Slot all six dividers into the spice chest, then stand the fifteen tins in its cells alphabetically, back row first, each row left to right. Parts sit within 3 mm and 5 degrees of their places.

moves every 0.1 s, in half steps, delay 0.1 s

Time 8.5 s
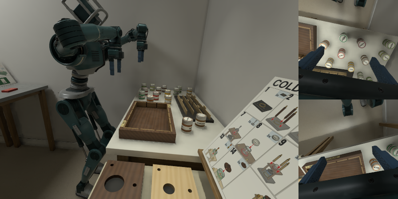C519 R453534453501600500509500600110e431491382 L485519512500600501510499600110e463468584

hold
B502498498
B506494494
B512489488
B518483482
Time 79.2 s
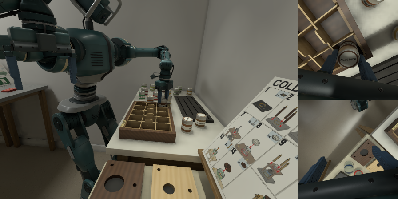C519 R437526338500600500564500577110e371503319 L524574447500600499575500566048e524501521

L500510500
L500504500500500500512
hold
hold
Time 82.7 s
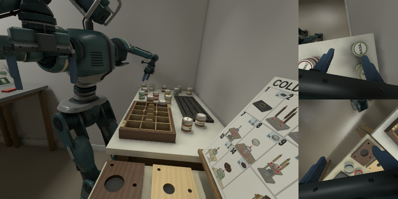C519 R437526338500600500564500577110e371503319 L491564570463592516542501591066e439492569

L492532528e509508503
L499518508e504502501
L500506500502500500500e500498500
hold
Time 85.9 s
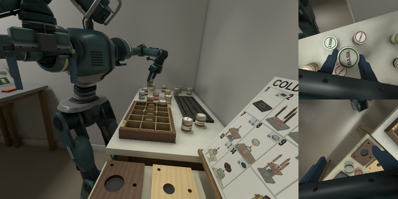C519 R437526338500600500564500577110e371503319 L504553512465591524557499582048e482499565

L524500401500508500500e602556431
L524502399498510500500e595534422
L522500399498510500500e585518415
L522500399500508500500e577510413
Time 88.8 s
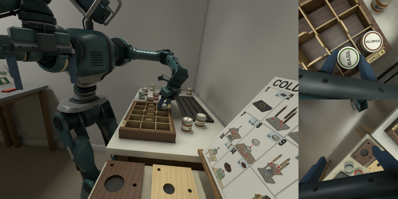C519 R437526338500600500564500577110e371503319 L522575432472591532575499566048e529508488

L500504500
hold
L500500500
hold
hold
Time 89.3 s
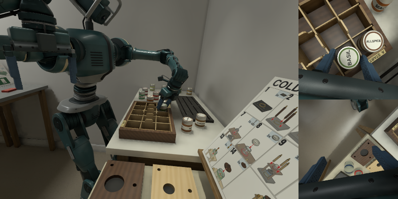C519 R437526338500600500564500577110e371503319 L522575432472591532575499566060e529507487

L500484500
L502466498498500500506
L517450491495498497500
L536446482492496491500
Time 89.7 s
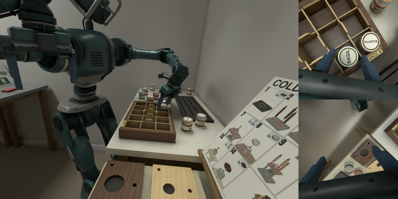C519 R437526338500600500564500577110e371503319 L523570431473591531575500566065e529506488

L562462470487494484500
L586482458480492479500
L598496452478490477500e497488484
L599500451478490475500
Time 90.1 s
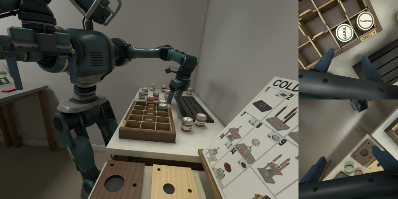C519 R437526338500600500564500577110e371503319 L541563422485597517570499571066e529501486

L599502451478490475500
L599506451476490476500
L598514452478490475500
L588522457480492477500e495514468
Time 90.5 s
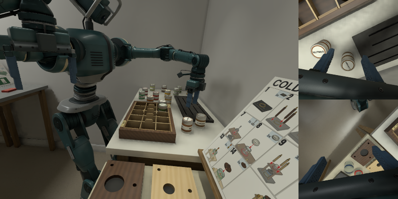C519 R437526338500600500564500577110e371503319 L560564413500600501565499576066e528502481

L560530470485496484500
L530532485492498491500
L511522494
hold
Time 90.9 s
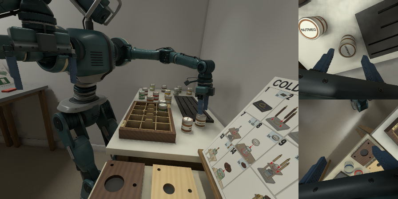C519 R437527338500600500564500577110e371503319 L571570408509599493562500578066e527506476

L500500500500500498500
hold
hold
L498512498
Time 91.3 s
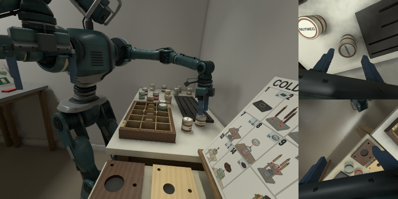C519 R437526338500600500564500577110e371503319 L571570408510599493562500578066e527506476

L495524497
L496532499
L500532500500500500474
L500522500
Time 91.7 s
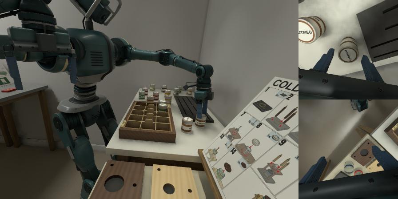C519 R437526338500600500564500577110e371503319 L570575407510599493562500578065e527508475

L500510500
L500504500
hold
hold
L500484500500500500491
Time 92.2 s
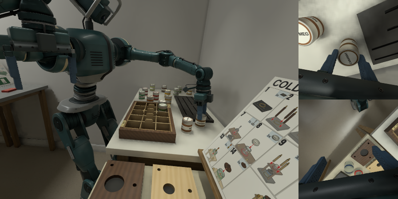C519 R437526338500600500564500577110e371503319 L570577407510599493562500578048e527510475

L500460500
L498426500
L490406502e502444514
L464412504e504444526
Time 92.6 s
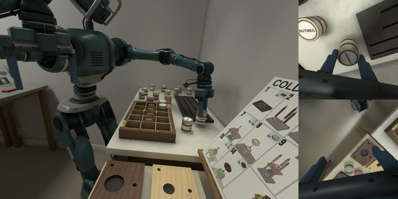C519 R437527338500600500564500577110e371503319 L570569407510599493562500578048e528506476

L435434509
L411466512
L397488515
L391498516e502488538
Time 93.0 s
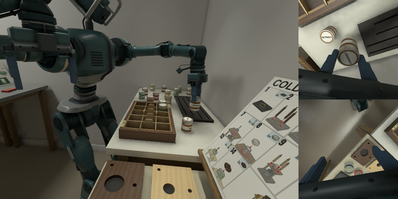C519 R437526338500600500564500577110e371503319 L557554409510599493562499578048e529496485

L389500516e500484535
L391506516
L397512515
L425518510
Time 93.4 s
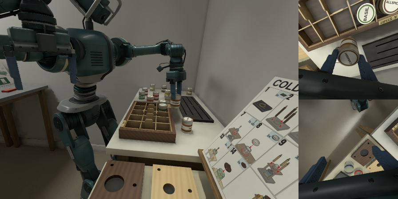C519 R437527338500600500564500577110e371503319 L531554413511599493562499578048e529494493

L456522505
L480516501
L494506501
hold
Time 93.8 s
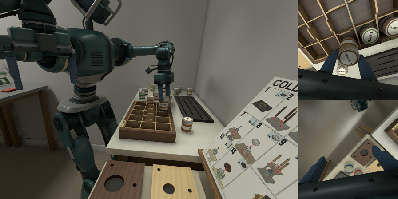C519 R437526338500600500564500577110e371503319 L522558414510599493562499578048e529495493

hold
L502512498
L502526498
L500542498
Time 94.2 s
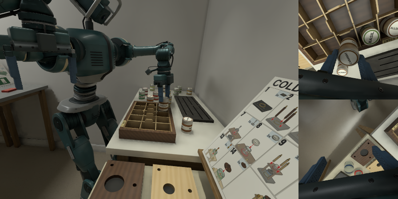C519 R437526338500600500564500577110e371503319 L522560414510599493562500578048e529496493

L500554500498500500500e501522496
L500554500
L502546500
L500534500
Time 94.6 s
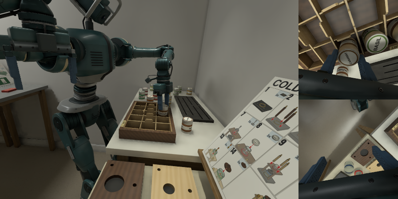C519 R437526338500600500564500577110e371503319 L522572414510599492562500578048e529502492

L500520500
L500510500
L500506500500500500512
hold
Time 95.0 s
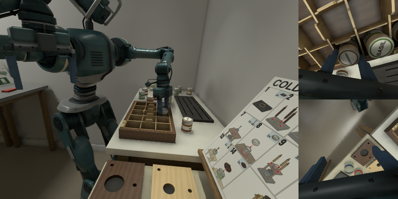C519 R437526338500600500564500577110e371503319 L522575414510599492562500578048e529504491

hold
hold
hold
hold
L500480498
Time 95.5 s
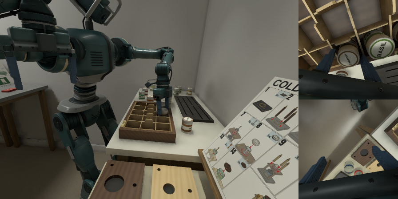C519 R437526338500600500564500577110e371503319 L522575414510599492562500578060e529504491

L498460502500500500506
L502448524
L506450550502502502500
L509466580e492476578
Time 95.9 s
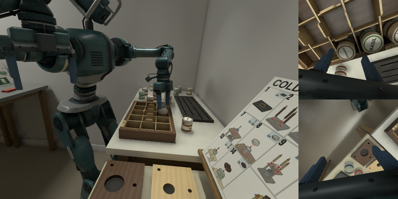C519 R437527338500600500564500577110e371503319 L523566418510599492562500578066e529501494

L508486602502502502500e484484604
L510496610503504504500
L512500610503504504500
L512500610502504502500
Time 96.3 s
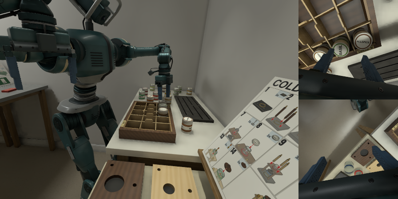C519 R437526338500600500564500577110e371503319 L525563440508599493564500576066e526498515

L510502610502504502500
L510502612502504502500e437504601
L512500610502504502500
L512500610503502504500
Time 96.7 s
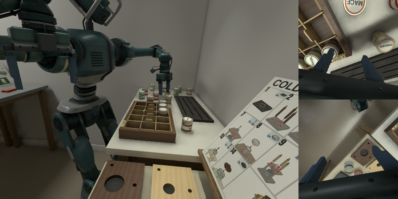C519 R437526338500600500564500577110e371503319 L528563464507600494567500574066e514500539

L512502610503502504500
L512500612504504501500
L512500612504504501500
L512502610502504502500
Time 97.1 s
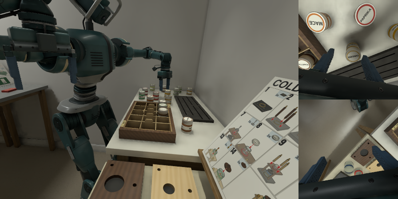C519 R437526338500600500564500577110e371503319 L530563489505600495569500573066e496504557

L512502610502504502500
L512500610
L511500608502502502500
L512500610504504501500
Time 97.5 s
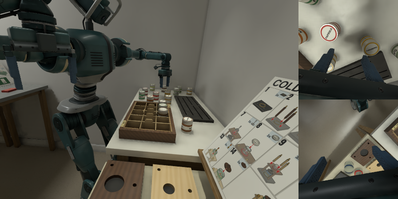C519 R437526338500600500564500577110e371503319 L533563513503600496570501571066e478507566

L512500610504504501500e449512512
L512500610502504502500e457514509
L512502610502504502500e468508505
L512502610504504501500e478504504
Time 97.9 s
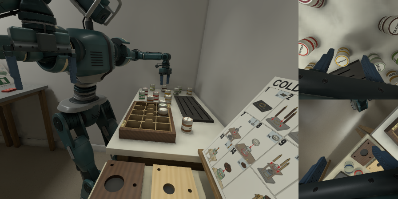C519 R437526338500600500564500577110e371503319 L536563541501600498573501569066e465510570

L512502610e484500503
L511512606502502502500e496500501
L510524598502504502500e502500500
L509534565
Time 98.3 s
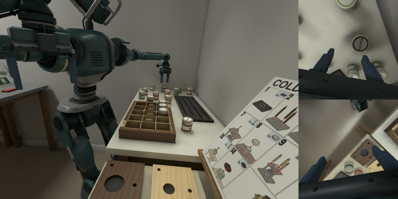C519 R437526338500600500564500577110e371503319 L538566564500600499575501567066e463510570

L505534532
L502522512
L500508502502500500500
hold
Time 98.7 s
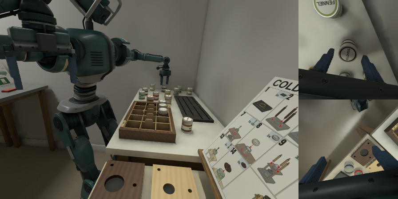C519 R437526338500600500564500577110e371503319 L539571569500600499575501566066e464510570

hold
hold
hold
L504510497
L505522495
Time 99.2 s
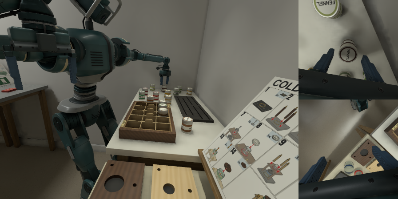C519 R437526338500600500564500577110e371503319 L539571569500600500575500566066e464510570

L504528497
L500528500500500500474
L500520500
L500512500
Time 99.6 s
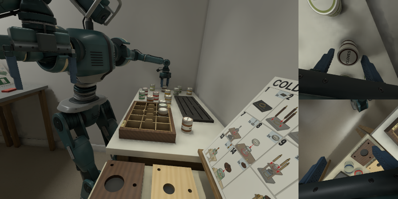C519 R437526338500600500564500577110e371503319 L539577568500600500575501566060e465509570

hold
hold
hold
L500484500500500500491
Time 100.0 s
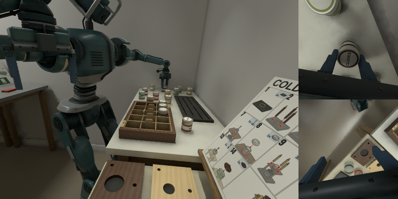C519 R437527338500600500564500577110e371503319 L540578568500600500575500566048e465509570

L500460500
L500428498
L499408492e498502500
L496414464e502504500
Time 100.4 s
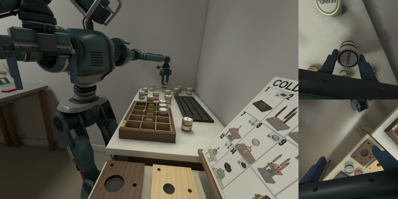C519 R437526338500600500564500577110e371503319 L540566568500600500575500566048e464509570

L493436434e504502499
L491464408e508500499
L489486394e512498498
L488496390e520496497
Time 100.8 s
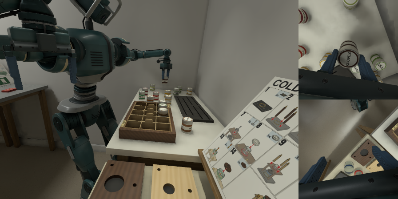C519 R437526338500600500564500577110e371503319 L537554549500600500575499566048e465509570

L488500390e531496493
L488502388
L490500388
L490500388
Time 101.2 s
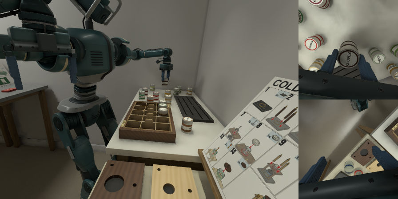C519 R437526338500600500564500577110e371503319 L535554528500600500575499567048e470508569

L488500390
L488500388
L488500390
L491498392
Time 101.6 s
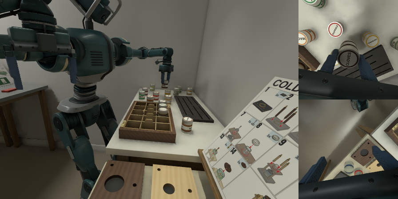C519 R437526338500600500564500577110e371503319 L532555503500600500575500566048e484505564

L491498392
L488500390
L488500390e580480428
L488498390e576474419
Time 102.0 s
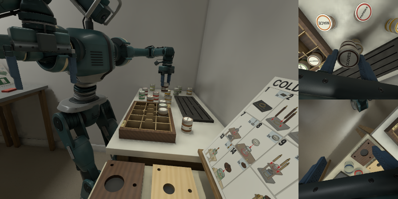C519 R437527338500600500564500577110e371503319 L529555476500600500575500566048e507500548

L490498390
L491498392
L488500390
L488500390
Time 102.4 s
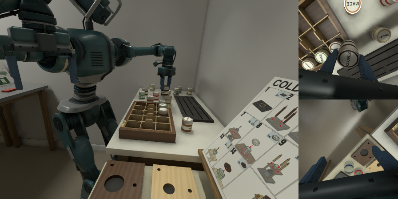C519 R437526338500600500564500577110e371503319 L527554455500600500575500566048e518497533

L488498390e538486397
L489498392
L491498392
L491500392
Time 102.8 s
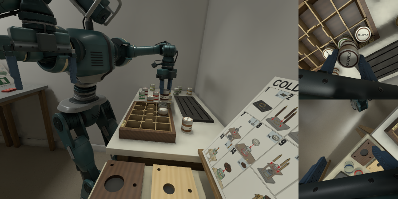C519 R437526338500600500564500577110e371503319 L524554430500600500575500566048e527495509

L491500392
L491504394e495498397
L490508398
L494516428
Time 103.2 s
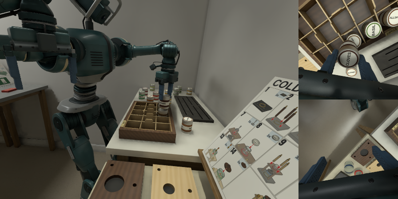C519 R437526338500600500564500577110e371503319 L522555406500600500575500566048e528495484

L498522460
L501516484
hold
hold
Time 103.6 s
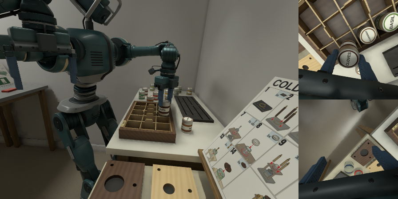C519 R437527338500600500564500577110e371503319 L521559398500600499575500566048e527497473

hold
hold
L498510500
L498524498
L498544498
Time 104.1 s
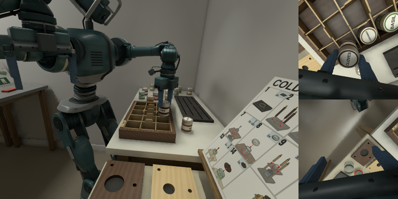C519 R437526338500600500564500577110e371503319 L521560398500600499575500566048e527498474

L500556500
L500556502
L500546500e500518498
L500532500
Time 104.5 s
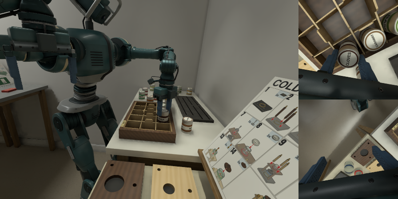C519 R437526338500600500564500577110e371503319 L520572398500600499575501566048e527504473

L500520500
L500512500
L500506500500500500512
hold
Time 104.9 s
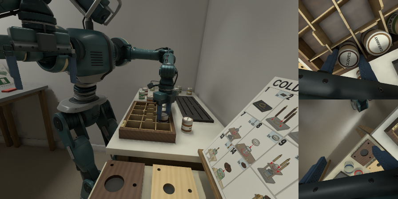C519 R437526338500600500564500577110e371503319 L520576398500600499575500566048e527506472

hold
hold
L500498500
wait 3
L500482500
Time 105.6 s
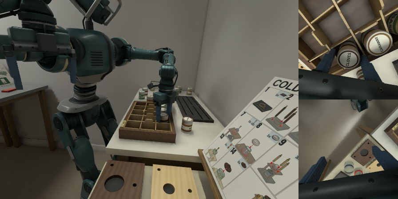C519 R437526338500600500564500577110e371503319 L520576398500600499575501566060e527506472

L503462504500500500506
L509448519498498500500
L519444540498494498500
L531460566499490496500e511470569
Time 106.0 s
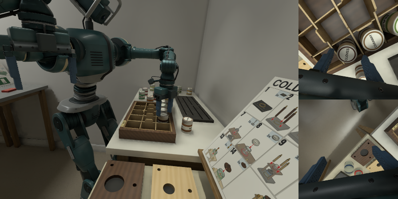C519 R437527338500600500564500577110e371503319 L521569400500600499574501567066e527503475

L543480588499488496500e510482588
L546494598497486496500e506494598
L546500596497486494500e498496602
L546502596499486494500e491494595
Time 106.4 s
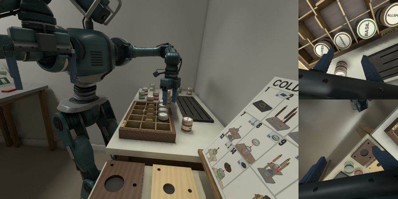C519 R437526338500600500564500577110e371503319 L530563417503600497568500573066e529499494

L546500598499486496500
L548500598499486496500
L548500598499486494500
L546500598499486494500
